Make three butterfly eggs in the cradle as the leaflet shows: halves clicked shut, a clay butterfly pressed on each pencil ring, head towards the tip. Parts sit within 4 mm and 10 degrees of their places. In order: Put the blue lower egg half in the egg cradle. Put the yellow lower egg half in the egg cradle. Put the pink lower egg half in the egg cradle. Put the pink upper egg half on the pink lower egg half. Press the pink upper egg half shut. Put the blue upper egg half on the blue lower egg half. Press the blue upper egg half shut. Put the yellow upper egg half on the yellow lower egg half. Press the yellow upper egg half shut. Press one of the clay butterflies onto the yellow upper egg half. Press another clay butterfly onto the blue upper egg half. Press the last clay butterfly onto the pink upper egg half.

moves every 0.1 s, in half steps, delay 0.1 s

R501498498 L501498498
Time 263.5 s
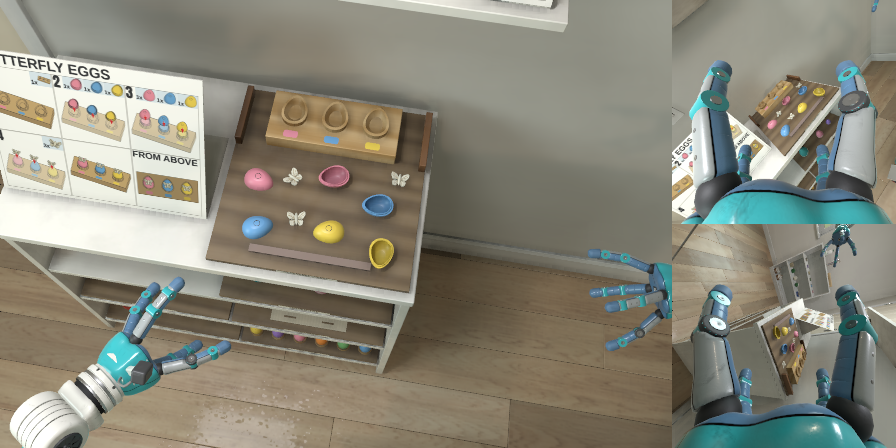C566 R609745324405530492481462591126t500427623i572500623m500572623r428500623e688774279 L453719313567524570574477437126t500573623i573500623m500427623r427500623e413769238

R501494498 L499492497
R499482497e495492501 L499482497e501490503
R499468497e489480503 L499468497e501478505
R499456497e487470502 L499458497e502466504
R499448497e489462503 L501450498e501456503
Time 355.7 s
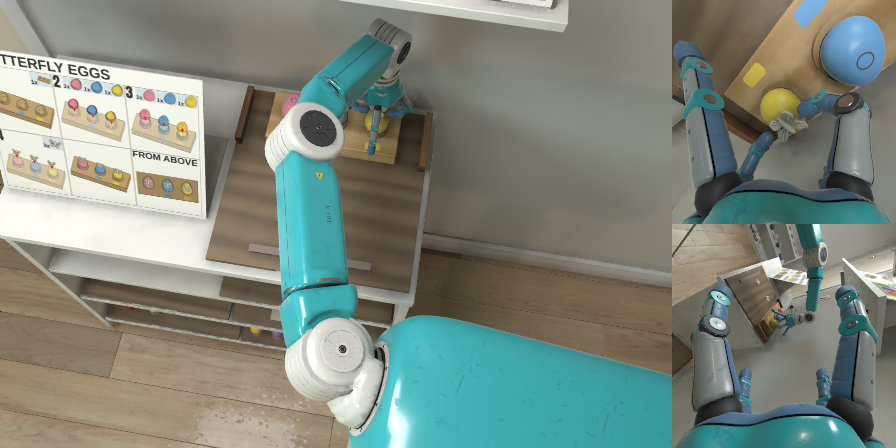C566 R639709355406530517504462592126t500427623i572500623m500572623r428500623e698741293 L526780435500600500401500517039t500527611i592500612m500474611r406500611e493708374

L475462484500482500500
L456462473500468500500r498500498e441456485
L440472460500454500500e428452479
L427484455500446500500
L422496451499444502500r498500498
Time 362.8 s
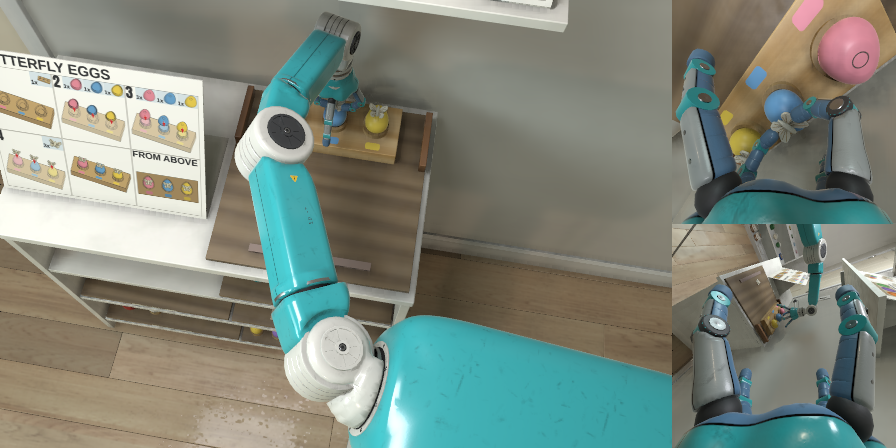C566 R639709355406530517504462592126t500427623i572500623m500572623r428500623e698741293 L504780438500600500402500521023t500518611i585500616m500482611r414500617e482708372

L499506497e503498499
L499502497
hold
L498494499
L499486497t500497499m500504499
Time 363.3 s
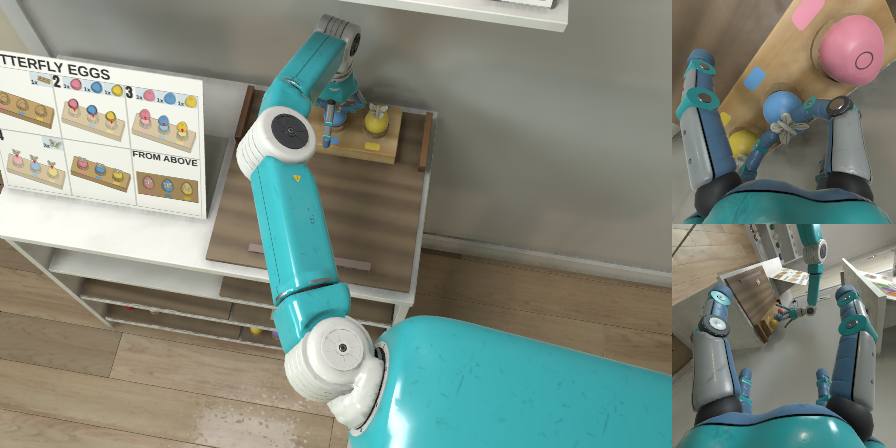C566 R639709355406530517504462592126t500427623i572500623m500572623r428500623e698741293 L504780438500600500402500521023t500518611i585500616m500482610r414500617e483708372

Lr496500497
Lt500498499
L498496499r496500497
Li501500500r496500497
hold
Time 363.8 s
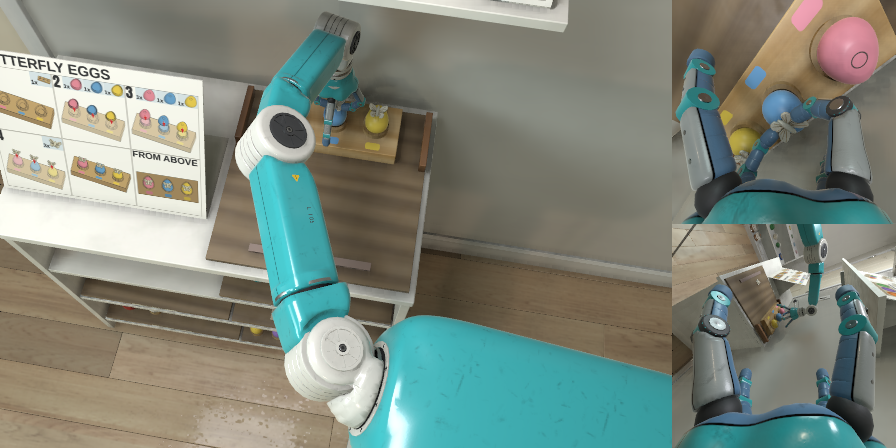C566 R639709355406530517504462592126t500427623i572500623m500572623r428500623e698741293 L504779438500600500402500521023t500518611i586500616m500482611r413500616e482707372

hold
L501500498
L501502498
hold
hold
hold
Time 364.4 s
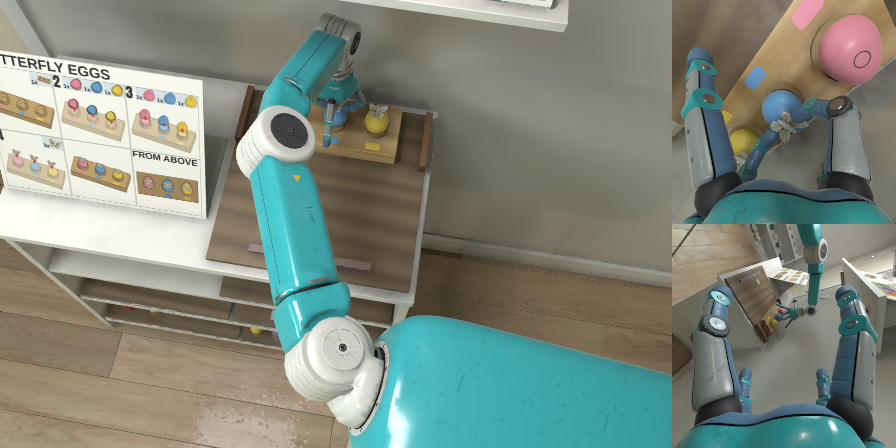C566 R639709355406530517504462592126t500427623i572500623m500572623r428500623e698741293 L504780438500600500402500521023t500519611i586500616m500482611r412500615e483708372

Lt500499499m500502499r499500499
Lt500500501m500501500r499500500
Lt500502500m500498500
Lt500503500m500497500r499500499
Lt500504499m500496499
Lt500506500i503500498m500493500r498500499
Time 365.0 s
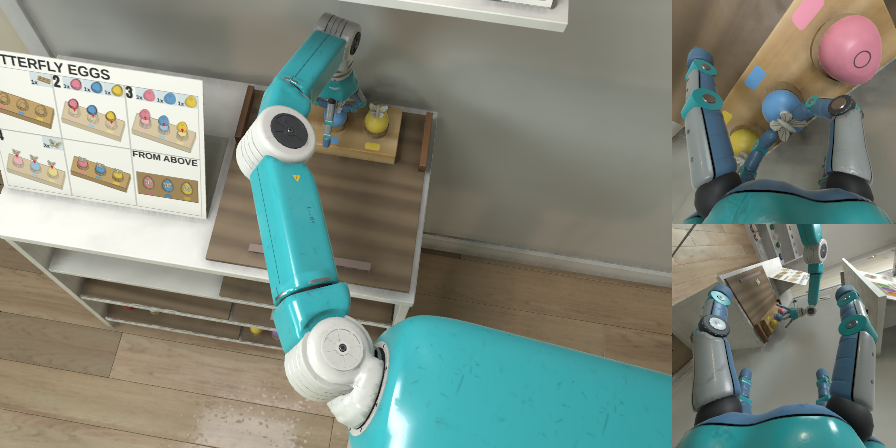C566 R639709355406530517504462592126t500427623i572500623m500572623r428500623e698741293 L504780438500600500402500521029t500522612i586500616m500479611r412500615e483708372

Lt500505500i506500495r495500496
Li507500494r494500495
Li507500495
Li505500496r496500497
hold
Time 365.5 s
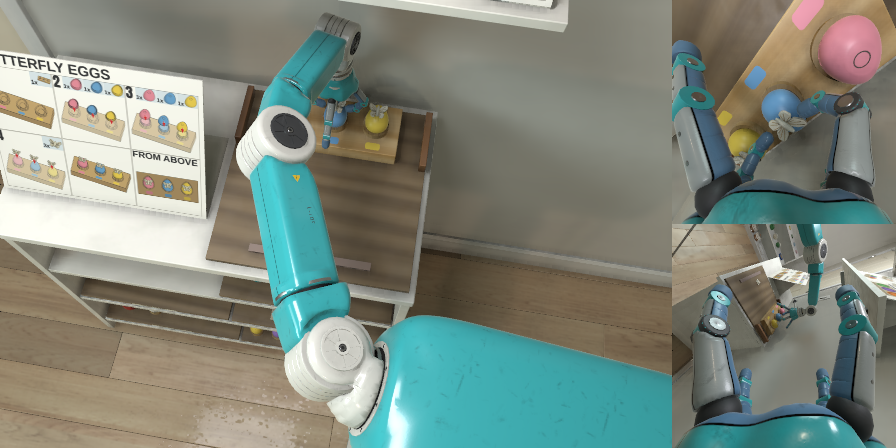C566 R639709355406530517504462592126t500427623i572500623m500572623r428500623e698741293 L504780438500600500402500521040t500527612i595500610m500474611r405500609e483708372

hold
L493478481i501500499
L485460460500498500500
L474458432501494498500
L465472408500490500500e409442453
L462484394500490500500
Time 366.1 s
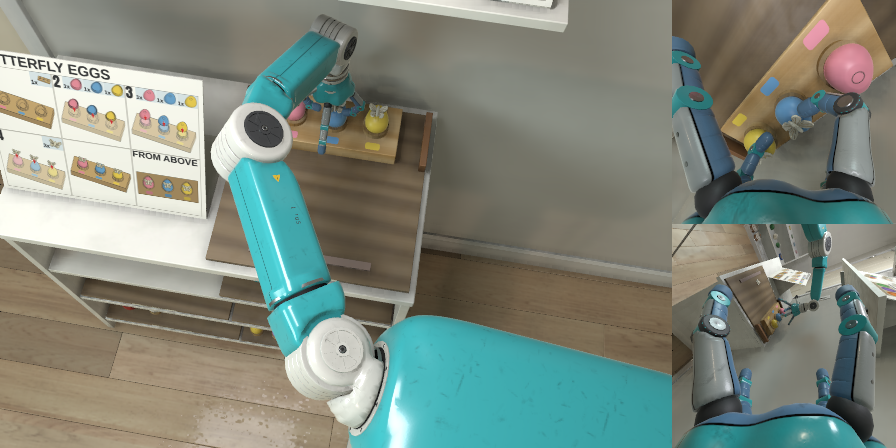C566 R639709355406530517504462592126t500427623i572500623m500572623r428500623e698741293 L500774428500600500402500518040t500527612i596500609m500474611r404500609e467697365

L463496390500490500500
L461506389500490500500
L460514390499490502500
L462524391497490501500e442490442
L464532395498490499500e451496446
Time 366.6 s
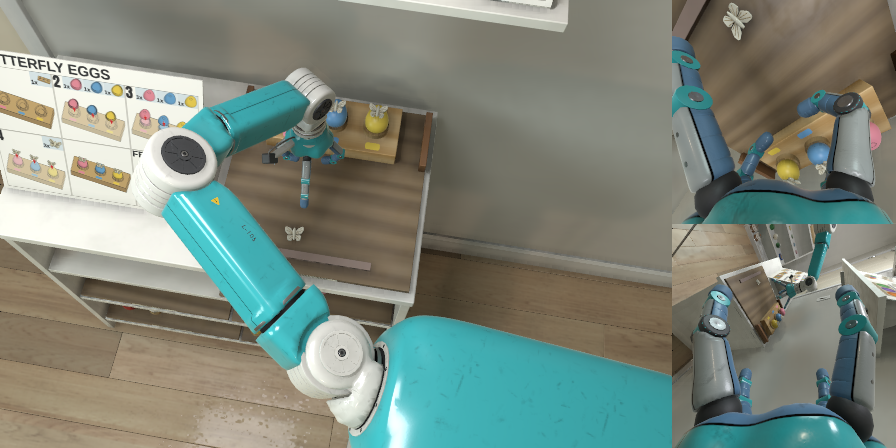C566 R639709355406530517504462592126t500427623i572500623m500572623r428500623e698741293 L491775401500600501400500509040t500527612i596500608m500474611r404500609e449691351

L468546404500490500500e459504453
L470558415500492500500
L479562442498496499500
L490556468498498499500
L497534486
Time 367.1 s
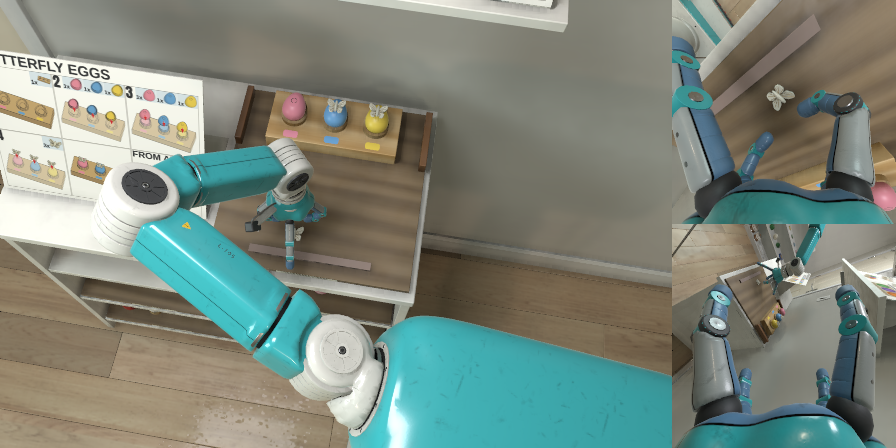C566 R639709354406530517504462592126t500427623i572500623m500572623r428500623e698741293 L483790378501600500400501501040t500527612i596500608m500474611r404500609e439694341

hold
hold
hold
hold
hold
L502518497500498500500
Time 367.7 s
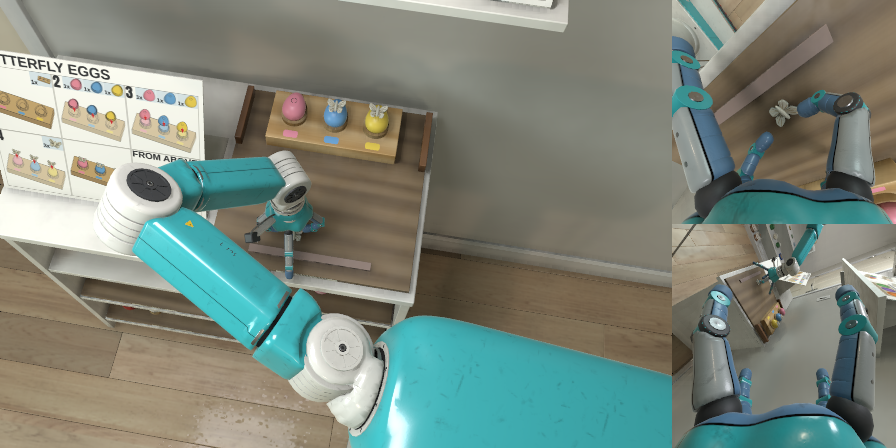C566 R639709355406530517504462592126t500427623i572500623m500572623r428500623e698741293 L483793377500600500400500501040t500527612i596500608m500474611r404500609e439694342

L506538494
L506538494500498500500
L502526497
L499512497
hold
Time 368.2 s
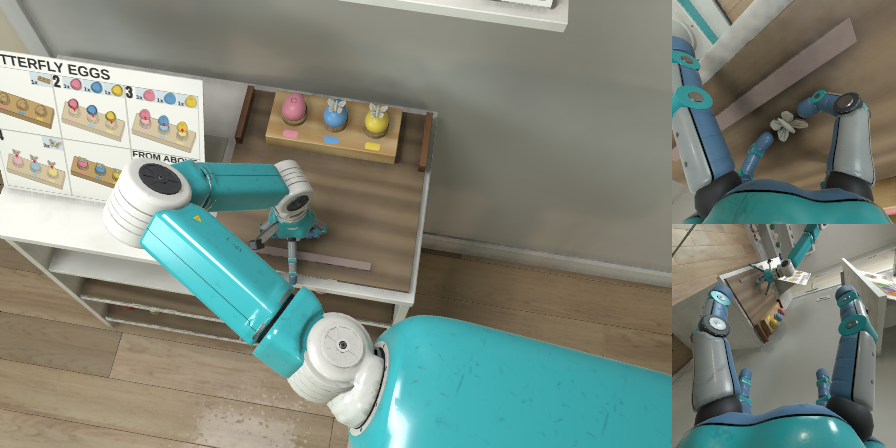C566 R639709355406530517504462592126t500427623i572500623m500572623r428500623e698741293 L484801376500600500400500500040t500527611i596500608m500474611r404500609e441698345

hold
Lt500496500m500504500
Lt500488500m500512500
hold
Lt500491501m500510501
Lt500503500i499500501m500501499
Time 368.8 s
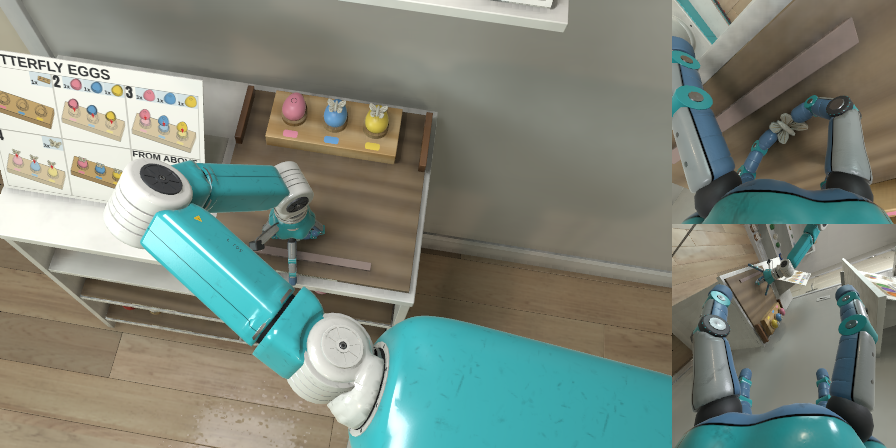C566 R639709354406530517504462592126t500427623i572500623m500572623r428500623e698741293 L484801376500600500400500500023t500518611i596500608m500481611r404500609e441698345

Lt500502498i496500503m500503497r503500502
Li495500504m500503496r505500504
L498496499t500497499i495500504m500506498r505500504
L497490498i495500504r505500504
L498482499i495500504m500503500r505500504
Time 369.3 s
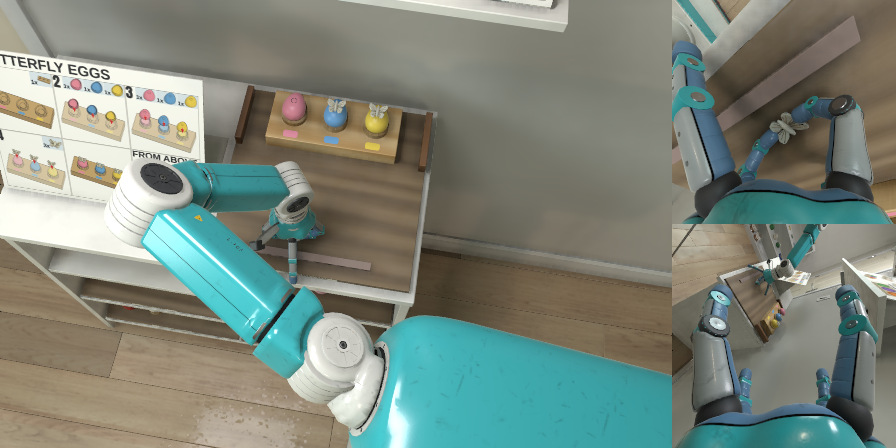C566 R639709355406530517504462592126t500427623i572500623m500572623r428500623e698741293 L484801376500600500400500500023t500519610i591500612m500483610r407500611e441698345

L500476500i494500504r505500504
L500470500t500498499i495500503m500502499r505500504
L499466497i497500502r503500502
L499476497i500500501r501500500
L500490500i501500500m500503498r498500499
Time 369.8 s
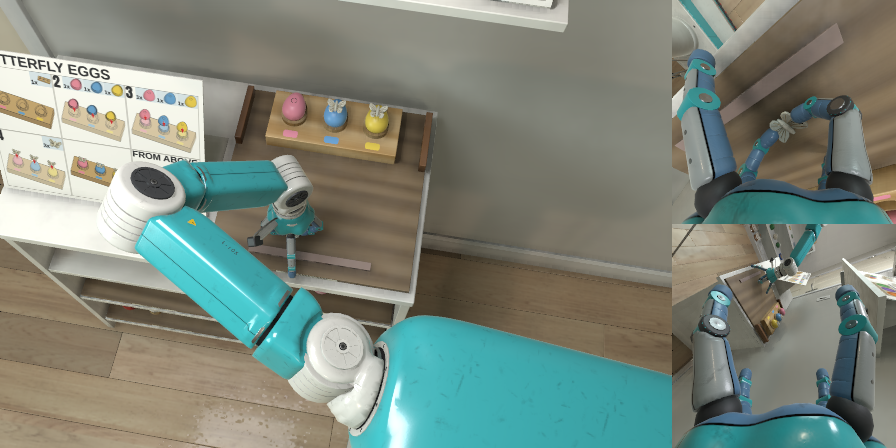C566 R639709355406530517504462592126t500427623i572500623m500572623r428500623e698741293 L484795376500600500400500499023t500519611i585500617m500482611r413500616e440696342

Lr500500499
Li504500497r501500500
L500494500
L499474509
L499452525500502500500e504482498
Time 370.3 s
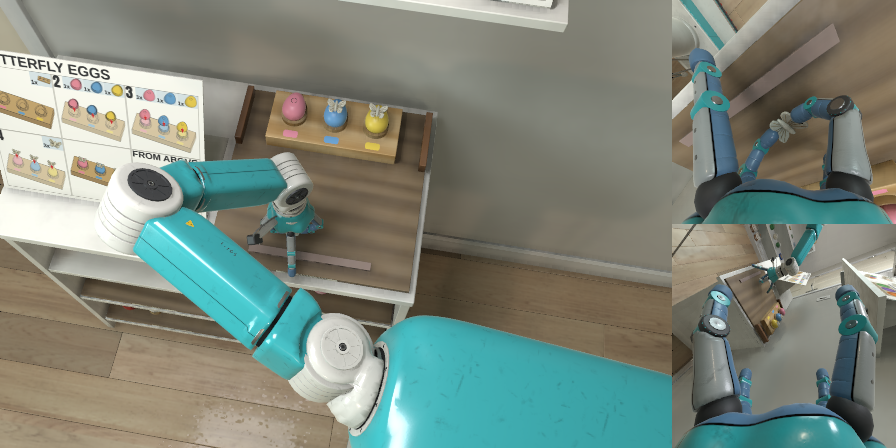C566 R639709355406530517504462592126t500427623i572500623m500572623r428500623e698741293 L484793376500600500400500500023t500519611i588500615m500482611r414500616e439694342

L499444554500506500500e510478506
L501446581500506500500
L501456597500508500500
L501462604500508500500
L502470607500508500500
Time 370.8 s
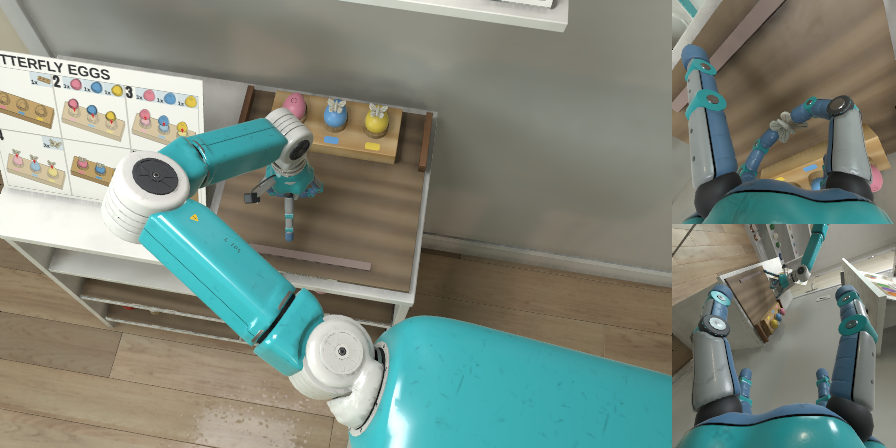C566 R639709355406530517505462592126t500427623i572500623m500572623r428500623e698741293 L484780396500600500400500505023t500519611i589500614m500482611r414500616e445692348

L502476607500508500500
L501482609502510501500e559520556
L501488609502510501500e572524559
L500492602500508500500
L498496593500506500500
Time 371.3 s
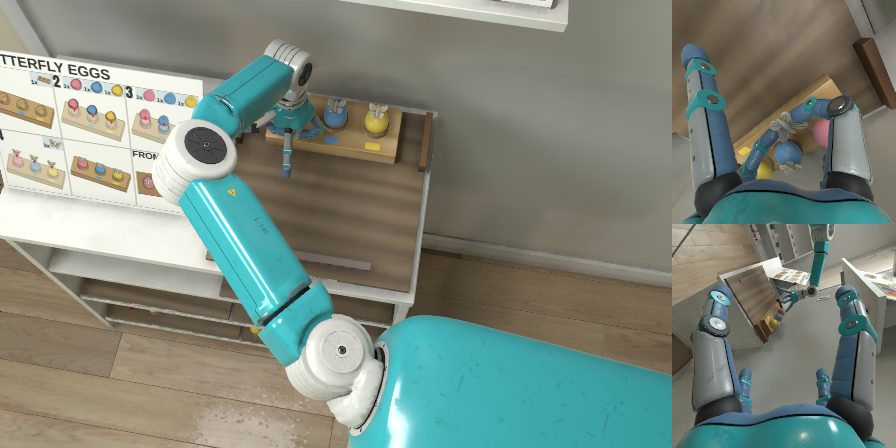C566 R639709355406530517505462592126t500427623i572500623m500572623r428500623e698741293 L484775425500600499401500514023t500519611i589500614m500482611r414500616e463699363

L498502579503506499500m500504498
L499508563503504499500t500497499r501500501
L499508544502502501500i499500500m500505497r502500502
L499504521m500505498
Lt500498499m500503499
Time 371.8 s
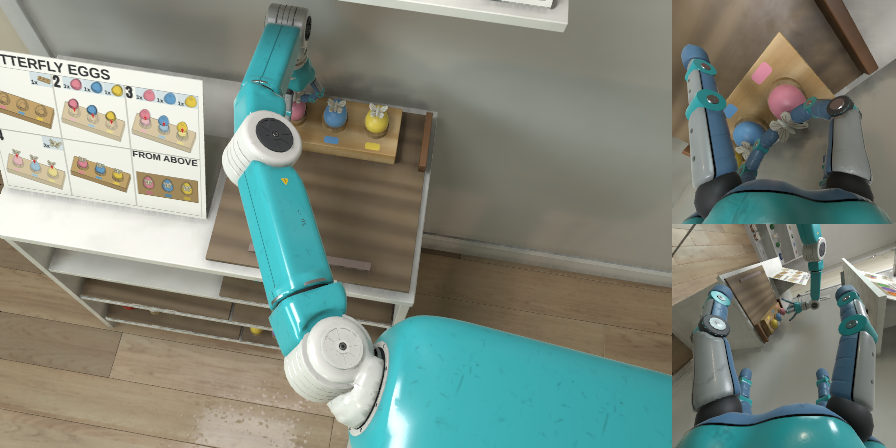C566 R639709355406530517505462592126t500427623i572500623m500572623r428500623e698741293 L484777442500600499402500518022t500518611i588500615m500483611r415500617e481711371

Li503500498
Lr499500499
hold
hold
L497502498
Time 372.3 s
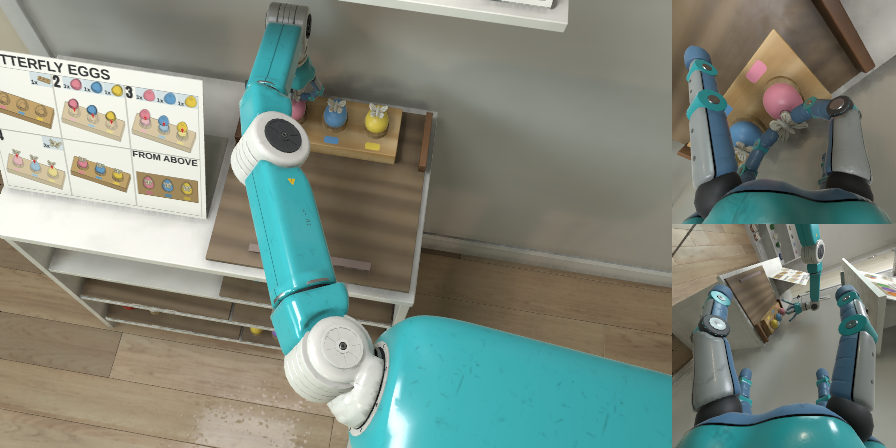C566 R639709355406530517504462592126t500427623i572500623m500572623r428500623e698741293 L484777443500600500402500518023t500519611i589500615m500482611r416500617e480711371

L496510495
L498512496
L499510497
L499508497
L499506497
